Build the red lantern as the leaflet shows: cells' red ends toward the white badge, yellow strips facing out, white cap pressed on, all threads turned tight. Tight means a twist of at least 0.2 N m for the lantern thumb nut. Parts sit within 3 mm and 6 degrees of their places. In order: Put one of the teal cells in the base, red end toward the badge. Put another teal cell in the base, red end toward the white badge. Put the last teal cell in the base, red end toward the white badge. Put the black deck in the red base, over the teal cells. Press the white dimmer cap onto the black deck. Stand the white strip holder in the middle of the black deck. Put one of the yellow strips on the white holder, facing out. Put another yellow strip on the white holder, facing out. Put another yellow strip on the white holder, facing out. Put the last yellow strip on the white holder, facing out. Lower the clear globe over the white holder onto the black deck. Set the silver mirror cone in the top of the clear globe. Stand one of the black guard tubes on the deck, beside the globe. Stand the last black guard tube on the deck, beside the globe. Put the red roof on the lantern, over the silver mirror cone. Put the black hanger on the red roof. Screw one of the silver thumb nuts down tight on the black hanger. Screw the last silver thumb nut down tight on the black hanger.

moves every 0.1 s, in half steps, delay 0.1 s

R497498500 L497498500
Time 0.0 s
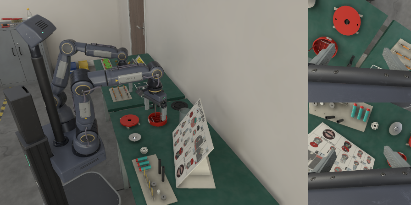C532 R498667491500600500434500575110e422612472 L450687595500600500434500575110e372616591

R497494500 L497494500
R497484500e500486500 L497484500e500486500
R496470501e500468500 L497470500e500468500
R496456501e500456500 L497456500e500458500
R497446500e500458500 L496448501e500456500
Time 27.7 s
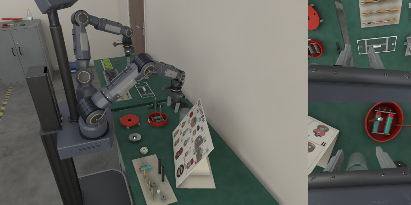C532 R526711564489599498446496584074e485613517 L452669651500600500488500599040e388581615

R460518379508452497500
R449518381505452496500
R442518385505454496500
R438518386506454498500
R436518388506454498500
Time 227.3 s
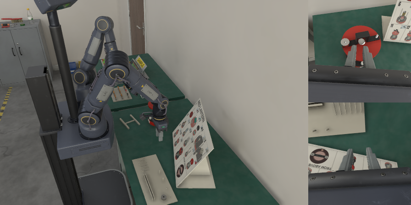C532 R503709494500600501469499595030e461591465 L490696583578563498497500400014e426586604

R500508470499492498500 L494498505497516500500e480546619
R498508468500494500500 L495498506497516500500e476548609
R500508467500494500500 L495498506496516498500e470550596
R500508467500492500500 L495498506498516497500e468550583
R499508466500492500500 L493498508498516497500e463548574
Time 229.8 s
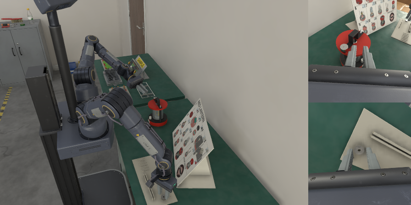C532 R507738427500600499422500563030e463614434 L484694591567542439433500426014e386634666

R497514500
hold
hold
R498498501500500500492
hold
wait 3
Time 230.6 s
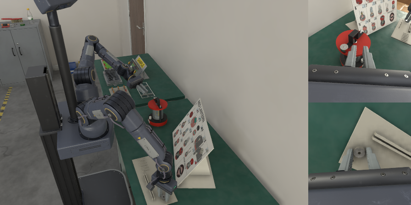C532 R507741427500600499422500563030e465617433 L484693591567542439433500426014e386634666

R497498500500500500492
hold
R499498498500500500492
hold
hold
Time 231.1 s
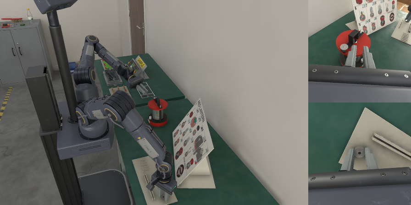C532 R507741427500600499422500563024e465617433 L484693591567542439433500426014e386634666

hold
R498474514500492500500
R498450534500480500500
R498440570500462500500
R498444602500444500500
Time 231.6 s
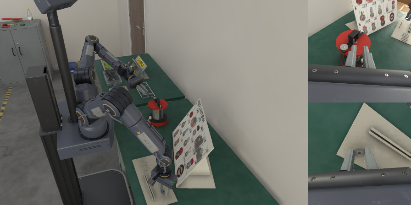C532 R507735432500600499416500554024e463613435 L484693591567542439433500426014e386634666

R499450620500432500500
R498454622500430500500
R499456624501430502500
R499458627501428502500e505482526
R499460630502426499500
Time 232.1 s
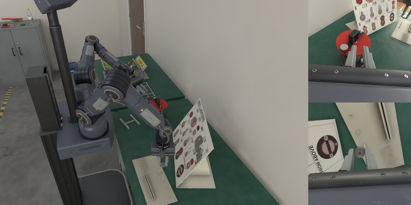C532 R507722464500600499400500493024e462602446 L484694591567542439433500426014e386634666

R498460625502428499500
R498458625501428502500
R498460625501428502500
R499460627500428500500
R499460627500428500500
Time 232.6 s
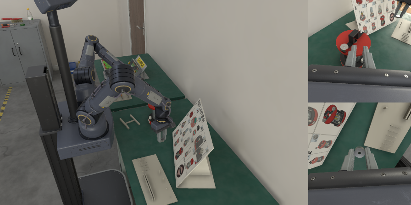C532 R507711498500600499426500432024e467600454 L484694591567542439433500426014e386634666

R499458627500428500500 L497498500500502500500
R499458627501428502500
R499460624501430502500e552528551
R498460625502428499500e552532558
R498460628502426499500
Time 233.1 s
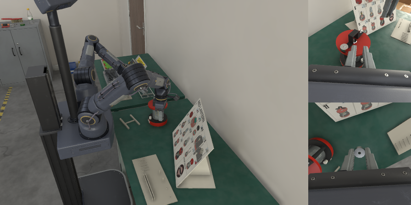C532 R506700532500600499485499401024e479604467 L483693591567542438432500426014e386634666

R499464624500430500500
R499468624500430500500
R500478611502436499500
R498494582502452499500
R498506550502470499500
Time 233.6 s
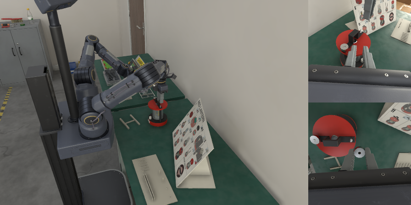C532 R506693565500600499546499411024e490613489 L483693591567542438432499426014e386634666

R499508518
R498502504500496500500
hold
hold
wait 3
R501498494
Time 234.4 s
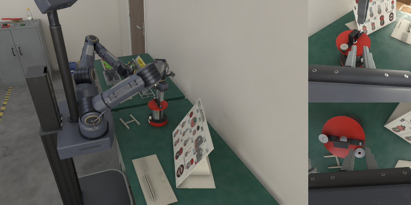C532 R506694569501600499554499416024e492616495 L483693591567542438432499426014e386634666

hold
hold
hold
R498516497503500500500
R498532497
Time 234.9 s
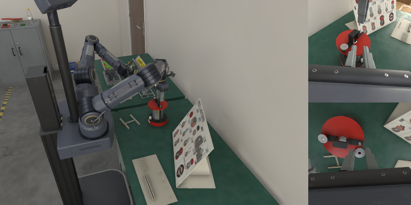C532 R506694569501600499554499416024e492616494 L483693591567542438432499426014e386634666

R499536496
R499528498
R499520498502500499500
R499512498
R499510496
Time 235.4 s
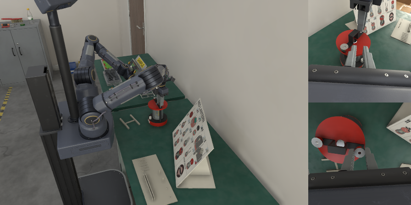C532 R506703568501600501554500416024e493619495 L483693591567542438432499426014e386634666

R499508498
R499504498
hold
hold
R498506497 L500500497485490514500
R498514497500508500500 L502502496469480529500e512486496
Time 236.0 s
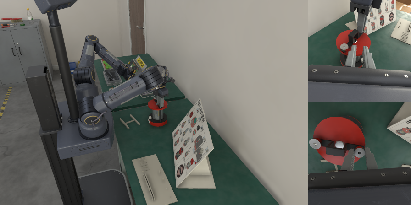C532 R506704568501600501554500416024e494619495 L483693591567542438432499426014e386634666

R499512498500548500500e502504506 L502502493459474539500
R499504498501594502500 L502502493453470544500e520478493
R499502498501616502500 L504504495451468548500
R499502498500624500500 L505504496449466549500
R499502498500622500500 L504502495448468547500e513494497
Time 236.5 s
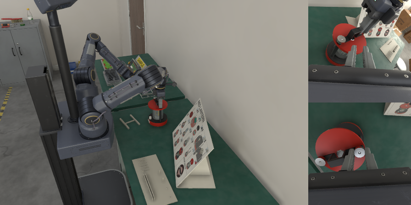C532 R506706569501600501500501400023e492617497 L484695590567542439460450423014e390629664

R499502498500622500500 L501502494448468547500
R500502497498620501500 L502502493451468548500
R500502497501622502500 L502504493449468549500
R500502497501622502500 L504504495448468547500
R500502497500622500500e485484519 L502502496448468547500e515488493
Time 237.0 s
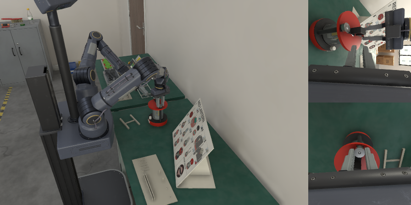C532 R506706569501600500410500456023e487610502 L485696589567542439512412454014e394626663

R499502496498622501500 L502502493449468549500
R499502496500620503500 L502502493451468548500
R498502497500620500500 L502504493451468548500
R498502497500624500500 L501504494449468549500
R498502497500624503500 L504502495448468547500
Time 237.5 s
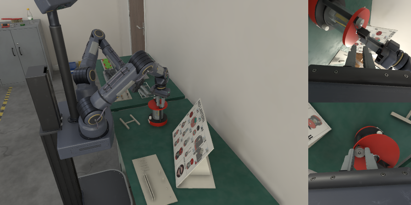C532 R507706569500600500421500561023e482605507 L486697589567542439558419507014e399622661

R498502497500624503500 L504502495448466547500
R498502497500620500500 L502504493451468548500
R498502497500620500500e478488524 L501504494451468548500e512498496
R498502497501624502500 L502502493449468549500
R496502498501622502500 L502502493448468547500
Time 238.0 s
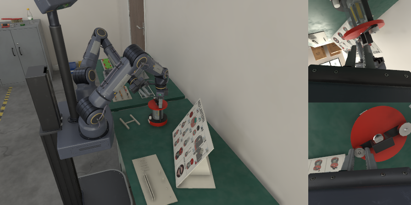C532 R507706568499600501532500595023e474600515 L488698588567542439574472562014e404620658

R496502498500622500500 L504502495448468547500
R496502498500622500500 L502504493449468549500
R496502498501624502500 L501504494449466549500e507506502
R497502500501622502500 L502504496449466549500
R497502500498620501500e473500534 L504504495448468547500
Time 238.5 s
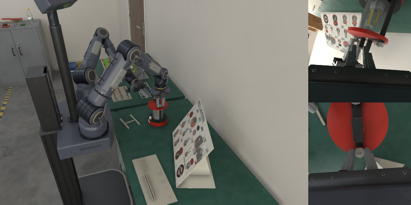C532 R507706568500600502597500523023e467597522 L489699586567542439553530579014e406620658

R497502500498612501500 L502502493448468547500
R497502500500574500500e478502530 L502502493448468547500
R499502498500528500500 L502502493449468549500
L504504495448466550500
L504504495448466550500
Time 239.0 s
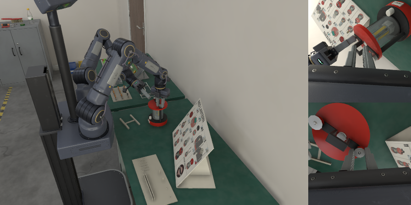C532 R506706568500600501586500449023e461597528 L489700586567542439506579561014e408621658

L504504495448468547500e502518509
L502502493448468547500
L501504494451466548500
L502502493451466548500
L502502493448466547500
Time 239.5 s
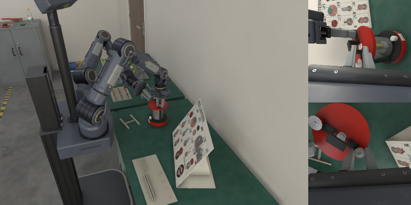C532 R506706568500600501586500449023e461597528 L491702585567543439455588512014e409624660

L504504495448468547500
L502504493448468547500
L504504495448468547500
L502502493448466547500e491538517
L504502495453468547500
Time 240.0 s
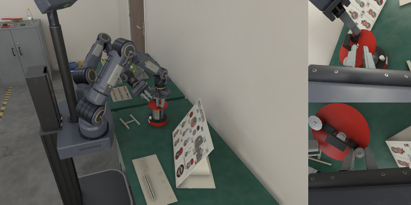C532 R506706568500600501586500449023e461597528 L492703584567542439427554458014e408631663

L501500494469482529500
hold
L499500498500498500500
hold
hold
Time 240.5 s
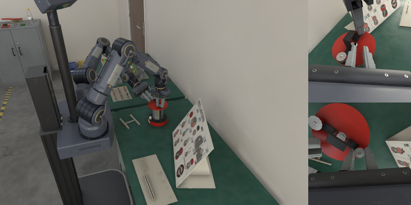C532 R506706568500600501586500449023e461597528 L492703583567542439427525437014e406637665

L500502497481488517500e489532511
L502504496464478532500
L501512494471482528500
L499518496489492511500e507520502
L499520496e508520501
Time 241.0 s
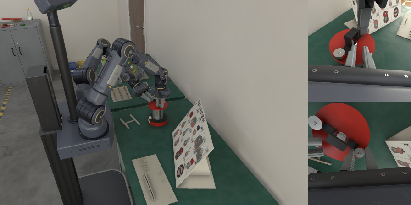C532 R506706568500600501586500449023e461597528 L493705583567542439432501426014e406642667

L500514497e507512502
L499510498501500502500e506504501
Le504502499
hold
hold
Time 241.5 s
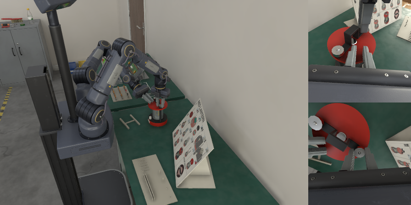C532 R506706568500600501586500449023e461597529 L493707582568541439433500426014e406644667

R499500498500500500510
R500500500502492499507e492502509
R500500500502452499500e498502501
R500500500500410500500
R500498497500390500500 L499508498
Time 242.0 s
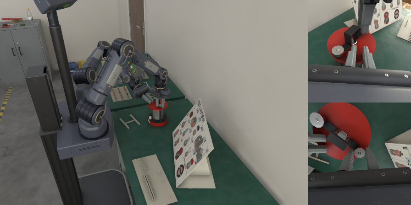C532 R506706568501600501593500462032e460597529 L493707582568541439433500426014e406645667

R498496497502384499500
R498496497502384499500
R499498498500386500500
R499498498500384500500
R499498498500384500500
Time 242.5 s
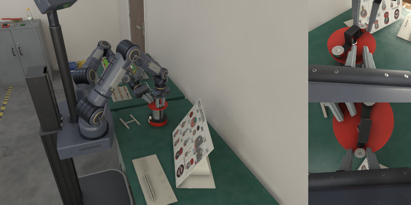C532 R506706568499600501572500570030e469598519 L493707582568541439433500426014e406644667

R500500497500386500500
R500500497500386500500
R499500498502384499500
R499498498502386499500e529516472
R498498497500386500500
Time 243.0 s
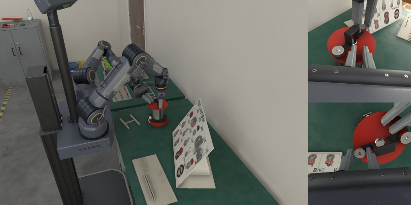C532 R506706569499600501483499599030e475601514 L493707582568541439433500426014e406644667

R499498498500384500500
R499500498500386500500
R499500498500386497500
R499500498500382497500
R499500498500384500500
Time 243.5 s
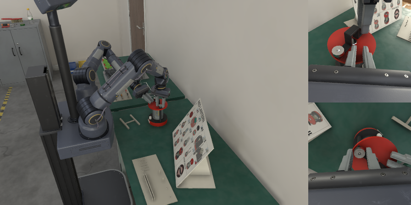C532 R506706568500600500406500533030e481605507 L493707582568541439433500426014e406644667

R500500497500386500500
R500498497500386500500e525524476
R499498498500386500500
R499500498500392500492
R499500498502434499500
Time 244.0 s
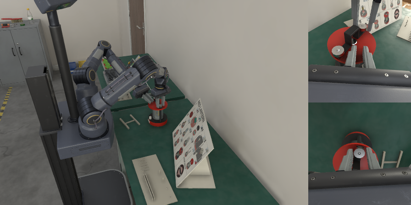C532 R507706568500600500426500433030e487611502 L493707582568541439433500426014e406644667

R499498498502474499500
R499498498
R498500497500500500492
hold
R498500497500508500492
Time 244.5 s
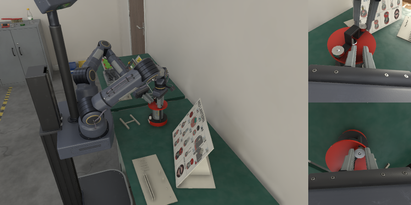C532 R507706568501600500449501414023e489612500 L493707582568541439433500426014e406644667

R498500497498548501500
R496500498498592501500
R496500498500612500500
R499500498500616500500e483484518
R499500498500616503500
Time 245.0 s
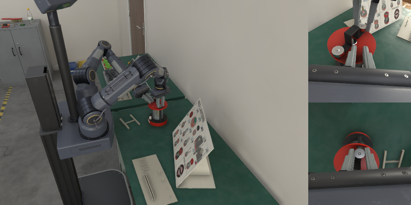C532 R507706568501600500412501453023e486608503 L493707582568541439433500426014e406644667

R499500498500618503500
R499500498500616500500
R499500498500614500500
R499500498501616502500
R499500498500616500500
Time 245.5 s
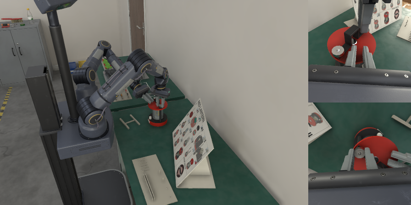C532 R506706568500600500417500555023e480604509 L493707582568541439433500426014e406644667

R499500498500614500500
R499500498501614502500
R499500498501616502500e480490520
R499500498500616500500
R499500498500614500500
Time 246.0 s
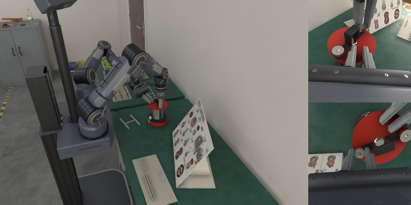C532 R506706569499600501509499600023e474600515 L493707582568541439433500426014e406644667

R499500498501614502500
R499500496501618502500
R499500496500616500500
R498500497498614501500
R498500497498614501500
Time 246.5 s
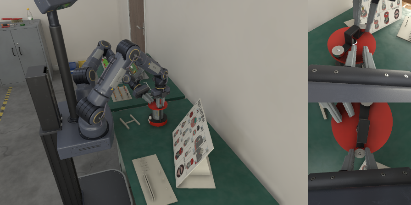C532 R506706569500600502592499540023e466597523 L493707582568541439433500426014e406644667

R498500497498616501500e474500532
R498500497498608501500
R498500497501568502500
R498500497500526500500
hold
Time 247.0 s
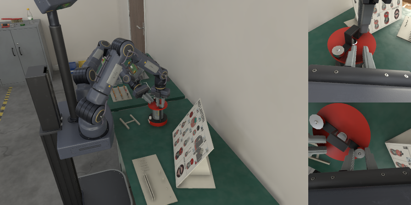C532 R507706569501600501587500451023e459597530 L493707582568541439433500426014e406644667

hold
R498500497500498500510
R498500497500498500507
hold
hold
R499498498500492500500
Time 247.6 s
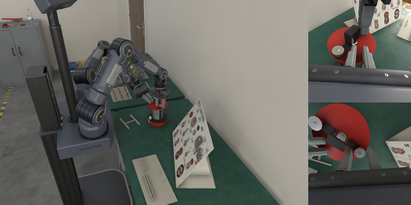C532 R506706568501600501586500449033e459597530 L493707582568541439433500426014e406644667

R499498498500452500500
R500498497500410500500
R500498497500388500500
R500498497500384500500
R499498498500384500500
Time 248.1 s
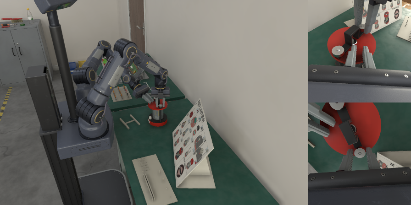C532 R506706568500600501599500513030e463597526 L493707582568541439433500426014e406644667

R499500498500384500500
R499500498502386499500
R500498497502386499500
R500498497500386500500
R499498498500384500500e534516469
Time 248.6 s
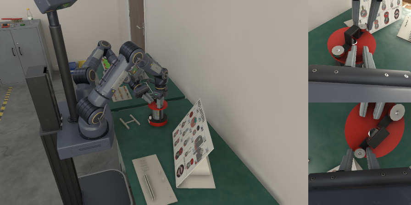C532 R506706568500600501537499593030e471598518 L493707582568541439433500426014e406644667

R499500498500384500500
R500500497500386500500
R499500498500384500500
R499498498502386499500
R498498497502384499500
